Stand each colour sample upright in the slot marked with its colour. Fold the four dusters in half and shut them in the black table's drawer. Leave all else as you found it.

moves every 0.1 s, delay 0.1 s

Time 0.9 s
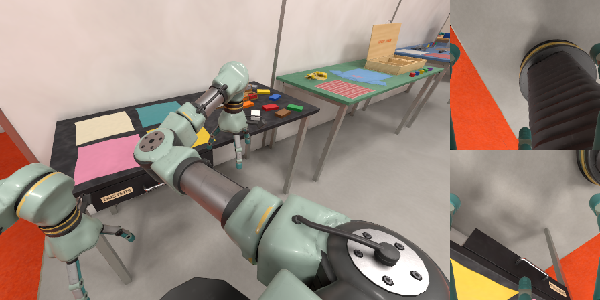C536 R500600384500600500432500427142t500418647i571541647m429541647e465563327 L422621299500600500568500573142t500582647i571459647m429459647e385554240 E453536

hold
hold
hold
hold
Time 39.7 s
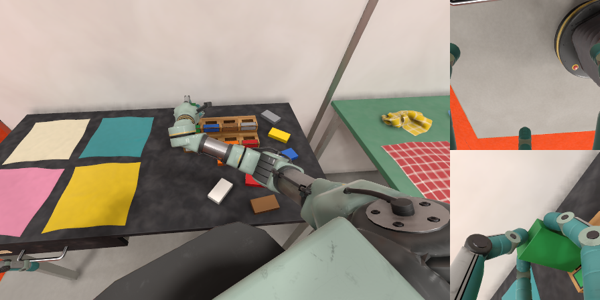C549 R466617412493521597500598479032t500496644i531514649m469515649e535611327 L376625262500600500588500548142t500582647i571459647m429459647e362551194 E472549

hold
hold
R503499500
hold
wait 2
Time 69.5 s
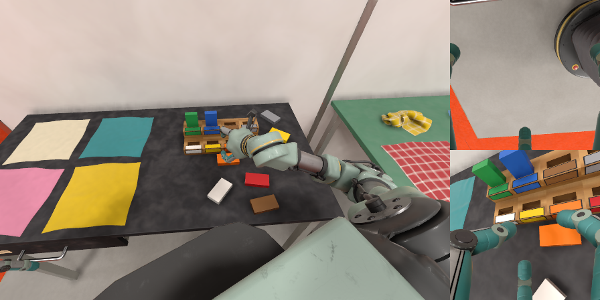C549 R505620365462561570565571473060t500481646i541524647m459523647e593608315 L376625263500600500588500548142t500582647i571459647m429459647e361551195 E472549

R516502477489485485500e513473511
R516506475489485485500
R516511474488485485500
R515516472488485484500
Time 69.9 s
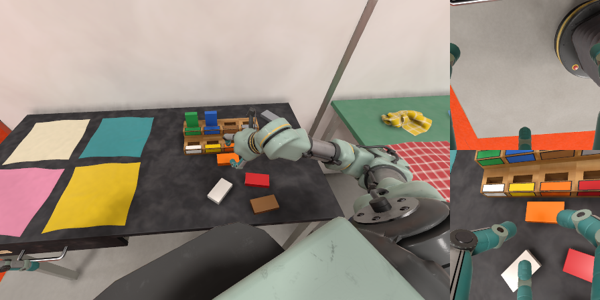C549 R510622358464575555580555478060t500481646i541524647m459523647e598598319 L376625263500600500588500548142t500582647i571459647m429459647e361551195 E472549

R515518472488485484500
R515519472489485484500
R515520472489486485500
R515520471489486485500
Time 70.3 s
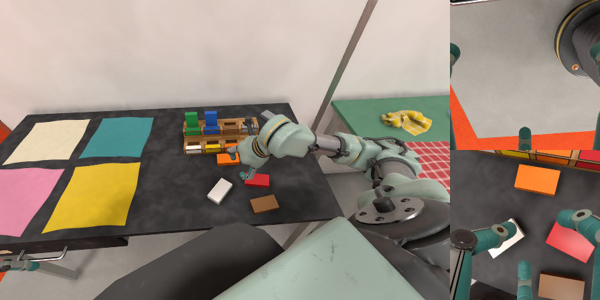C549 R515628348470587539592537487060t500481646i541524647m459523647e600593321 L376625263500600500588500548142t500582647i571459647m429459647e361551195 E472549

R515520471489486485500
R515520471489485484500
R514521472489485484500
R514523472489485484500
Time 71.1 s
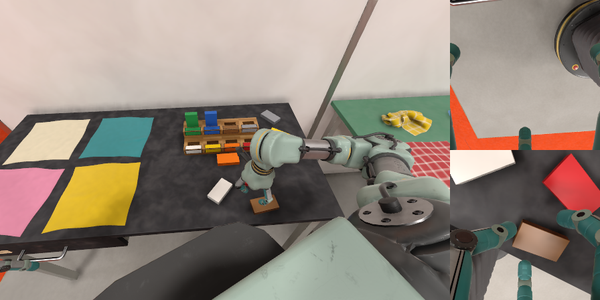C549 R524643329495599509599503514060t500481646i541524647m459523647e597593324 L376625263500600500588500548142t500582647i571459647m429459647e361551195 E472549

R507516486495493493500
R505515491497496495500
R503516495
R501517498
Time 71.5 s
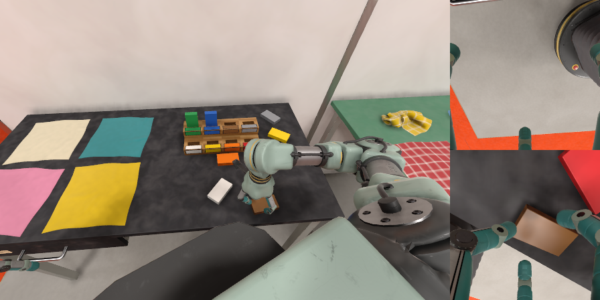C549 R527649324504600502597495523060t500481646i541524647m459523647e595596324 L376625263500600500588500548142t500582647i571459647m429459647e361551195 E472549

R501517499
R501516500
R501514500
R500511500
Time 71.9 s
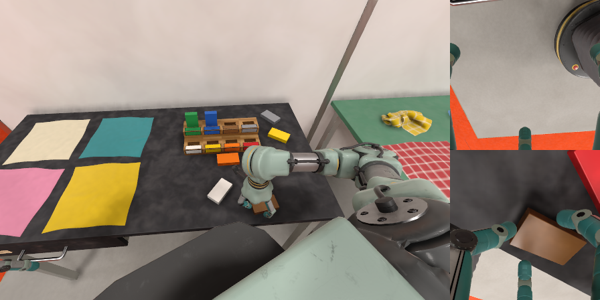C549 R527655324506600502597494523060t500481646i541524647m459523647e594599322 L376625263500600500588500548142t500582647i571459647m429459647e361551195 E472549

R500508500
R500505499
R501503499
hold
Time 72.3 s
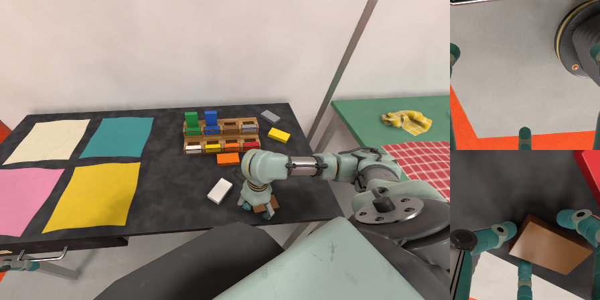C549 R527659324505600502597494523060t500481646i541524647m459523647e594601320 L376625263500600500588500548142t500582647i571459647m429459647e361551195 E472549

hold
Rt500500501
Rt500499502
hold
Rt500498502
Rt500499500i489494500m512494500
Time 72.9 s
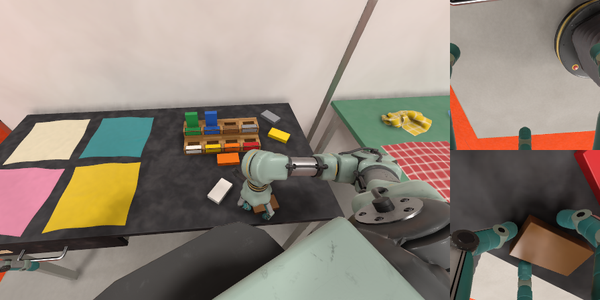C549 R527659324505600502597495523059t500482647i541524647m459523647e594601320 L376625263500600500588499548142t500582647i571459647m429459647e361551195 E472549

Rt500507500i490494501m511494501
Rt500511499i490494501m511494501
Rt500513498i490494500m510494499
Rt500514496i490494499m511493499
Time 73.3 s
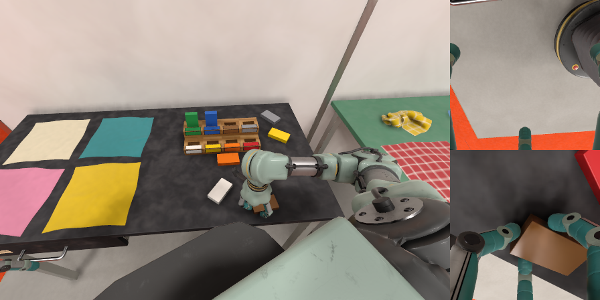C549 R527658324505600502597495523041t500487648i532518648m468518648e594601320 L376625263500600500588499548142t500582647i571459647m429459647e361551195 E472549

Rt500510495i488494498m512494498
R502501500500500500500t500505496i489495499
Rt500497496m510496498
Rt500493497
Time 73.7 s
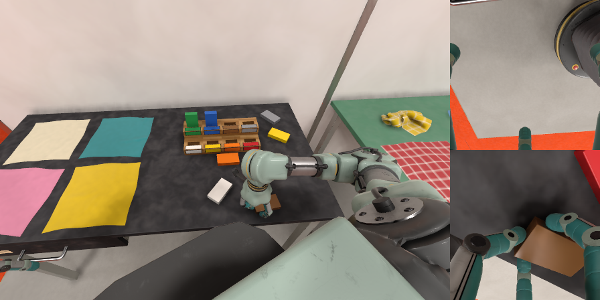C549 R527659324505600502597494523035t500492645i531517649m469516648e594601320 L376625263500600500588500548142t500582647i571459647m429459647e361551195 E472549

Rt500492498m511497498
hold
Rt500499504
hold
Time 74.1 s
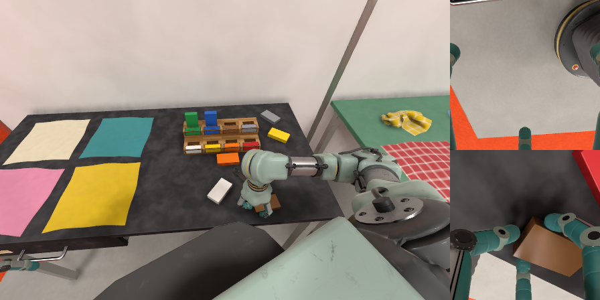C549 R527659324505600502597494523040t500484643i530516649m469515648e594601320 L376625263500600500588500548142t500582647i571459647m429459647e361551195 E472549

Rt500502503
Rt500505501
hold
hold
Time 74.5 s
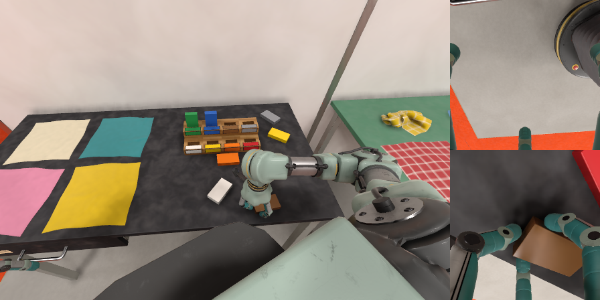C549 R527659324505600502597494523038t500488647i530516649m469515648e594601320 L376625263500600500588500548142t500582647i571459647m429459647e361551195 E472549

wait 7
R500498499
R500493499
R500484499
R501474500500500501500t500501499
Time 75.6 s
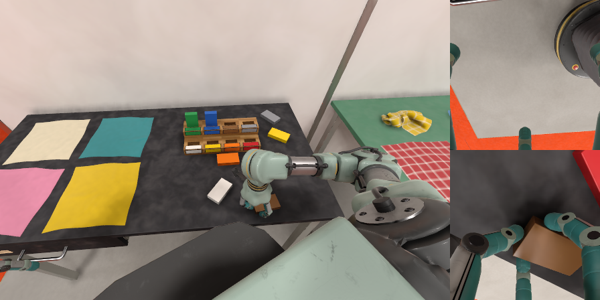C549 R527658324505600502597494523036t500490647i530515649m469515649e594601320 L376625263500600500588500548142t500582647i571459647m429459647e361551195 E472549

R500463507503503504500e504481511
R499455515505507507500t500502499i489498498e509477509
R497455523508511511500t500502499
R496459527509512513500t500503499
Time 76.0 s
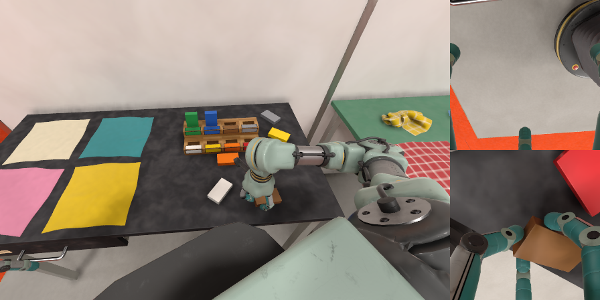C549 R527646327501600505598498519036t500490647i531515649m469515649e596595323 L376625263500600500588500548142t500582647i571459647m429459647e361551195 E472549

R495465528510513514500
R495467529510513514500
R495468529510513514500
R495469529510513514500
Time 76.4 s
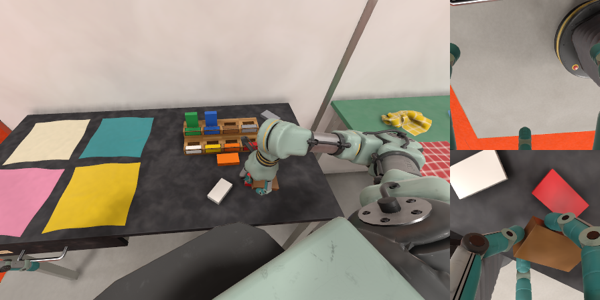C549 R524635337487598517599512505036t500491646i531515650m469515649e601589323 L376625263500600500588500548142t500582647i571459647m429459647e361551195 E472549

R495472528511513514500
R495475528511514514500
R495480528511514514500
R495485528510514514500
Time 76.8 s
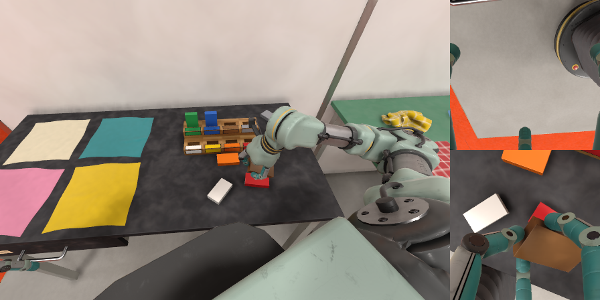C549 R522626347476592531596528493036t500491646i531515650m469515649e605586322 L376625263500600500588500548142t500582647i571459647m429459647e361551195 E472549

R495489529510513514500
R495491529510513514500e503513490
R495491529511513514500
R495491528511513514500
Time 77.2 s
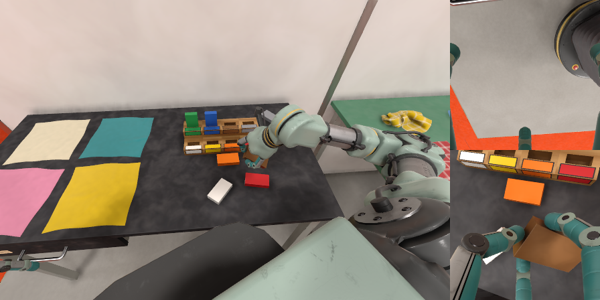C549 R520622357468583545588544483036t500491646i530516650m469515649e607587319 L376625263500600500588500548142t500582647i571459647m429459647e361551195 E472549

R495492528511513514500
R494492528511514514500
R494492528511514514500
R493492528510514515500
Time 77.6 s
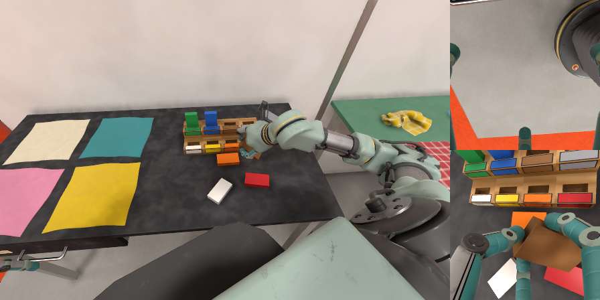C549 R518620367463571560577559476036t500491646i530516650m469515649e607592316 L376625263500600500588500548142t500582647i571459647m429459647e361551195 E472549

R494492528510513514500e485530491
R494494528510513514500e482532490
R494496528511513514500
R494498528511514514500
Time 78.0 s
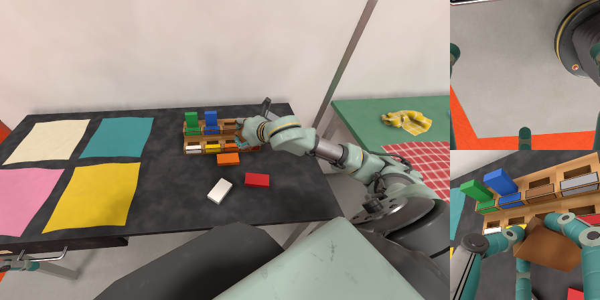C549 R516617377463558572562573473036t500491646i530516650m469515649e603601313 L376625263500600500588500548142t500582647i571459647m429459647e361551195 E472549

R494500528511514514500
R494501528511514514500
R493501529511513514500
R493500529511513514500
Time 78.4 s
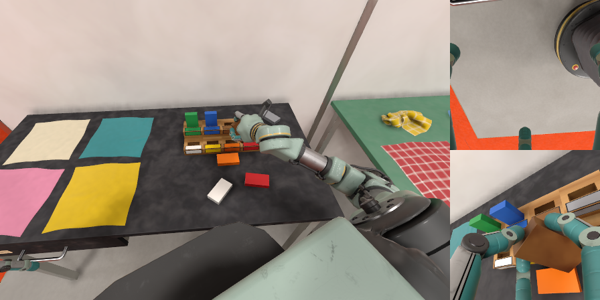C549 R514617387467543584546585474036t500491646i530516650m469515649e595611309 L376625263500600500588500548142t500582647i571459647m429459647e361551195 E472549

R493501529510513514500
R493501528510514514500
R493501528511514514500e457528491
R493501528511514514500e455526492
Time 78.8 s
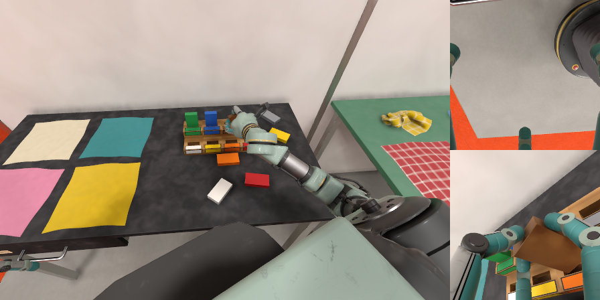C549 R511618397475529592528594479036t500491646i530516650m469515649e585621306 L376625263500600500588500548142t500582647i571459647m429459647e361551195 E472549

R494502528511513514500e454523493
R494504527510513513500e454519494
R494506524509511512500e457515495
R495507520508509510500
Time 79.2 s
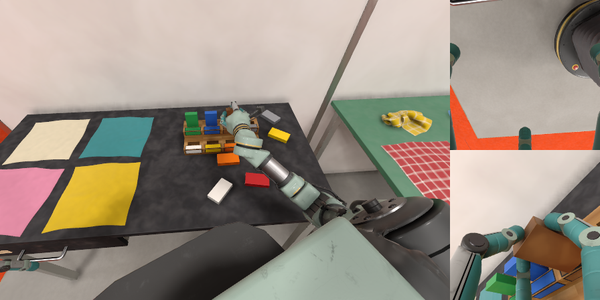C549 R509618406486514598510599487036t500491646i530516650m469515649e571628304 L376625262500600500588500548142t500582647i571459647m429459647e361551195 E472549

R497506515506507507500
R498505510504505505500
R500502506502503503500
hold
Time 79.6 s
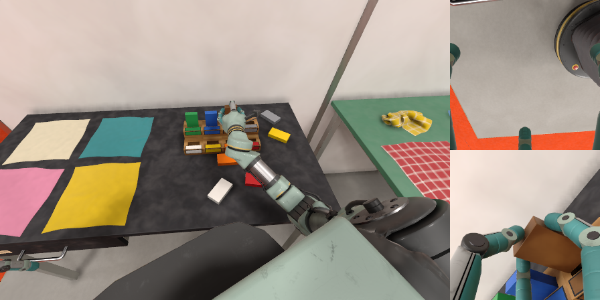C549 R508620411493507599501600493036t500491646i530516650m469515649e560631303 L376625262500600500588500548142t500582647i571459647m429459647e361551195 E472549

R501499500
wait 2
R501498500497501500500
R501498500494501500500
R500499500494501500500
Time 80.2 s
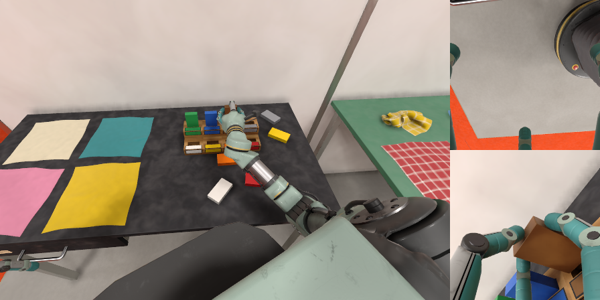C549 R508621412493507600501600493036t500491646i530516650m469515649e559632303 L376625262500600500588500548142t500582647i571459647m429459647e361551195 E472549

R501501500
R501502500
R501503500
R501503499
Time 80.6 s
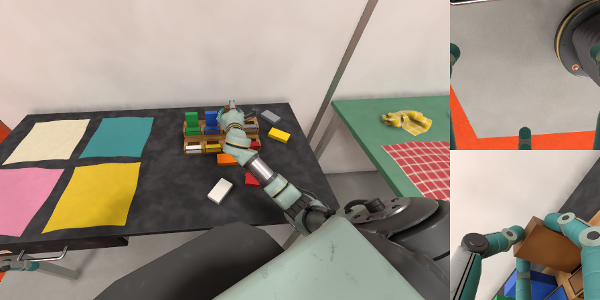C549 R508621412494512599501599488036t500491646i530516650m469515649e558631304 L376625262500600500588500548142t500582647i571459647m429459647e361551195 E472549

R501504499
R501503499
R501503499
R501503499
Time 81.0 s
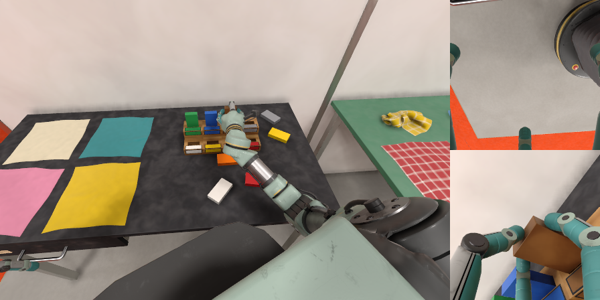C549 R508622412494512599501599488036t500490647i531515650m469515649e558631303 L376625262500600500588500548142t500582647i571459647m429459647e361551195 E472549

hold
Rt500501500
hold
Rt500501499
Rt500503498
R501500499t500504497m510500498
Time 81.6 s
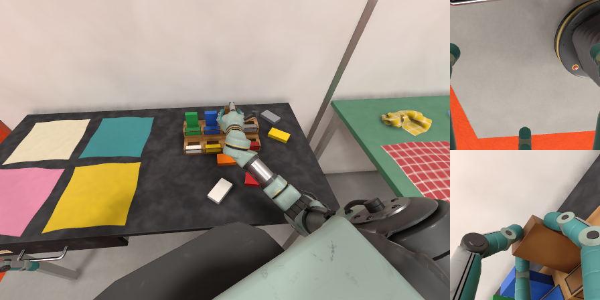C549 R508623412494512599501599488036t500489647i531514650m470513649e558631303 L376625263500600500588499548142t500582647i571459647m429459647e361551195 E472549

R501497499t500505497
R500495500500500498500
R499493500500500495500
R498494500500500494500
R499495499
